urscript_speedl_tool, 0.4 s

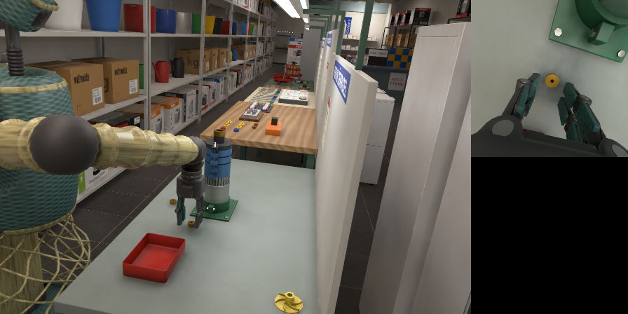R -106 581 1075, 0 100 0, 98 0 -20, 45. Base. Camera 1359, 2 32 95, 100 -7 0

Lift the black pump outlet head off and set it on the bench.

speedl(in_tool([0.020, 0.005, -0.231, 0.01, -0.01, 0.00]), a=5)
rq_move(106)
set_base([0.000, 0.000, 0.000])
